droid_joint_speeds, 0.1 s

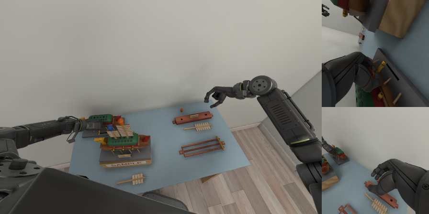R joints 47 34 -42 85 84 -69 0, 550 -98 326, -32 38 -87, 77 64 0, 22, tips 13 22 104, 20 57 106, 5 57 105, -8 33 56, -18 33 50. L joints 23 67 -71 61 -13 33 24, 415 478 69, 43 16 -89, -32 95 2, 0, tips 15 -30 91, 15 -47 92, 6 -36 57, -8 -35 51, -18 -34 46. Torso joints 926. Base. Head 15 52. Camera 127 20 789, 59 15 -79, 25 -97 0

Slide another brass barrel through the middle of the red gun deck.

[0.00, 0.00, 0.00, 0.00, 0.00, 0.00, 0.00, 0.73, 0.000, 0.000, 0.000, 0.000, 0.000, 0.000, 0.000, 0.000, 0.000, 0.000, 0.000, 0.000, 0.000, 0.000, 0.000, 0.00, 0.00, 0.00, 0.00, 0.00, 0.00, 0.00, 0.98, 0.000, 0.011, 0.001, 0.000, 0.000, 0.000, 0.000, 0.000, 0.000, 0.000, 0.000, 0.000, 0.000, 0.000, 0.000, 0.000, 0.000, 0.000, 0.00, 0.00, 0.00]
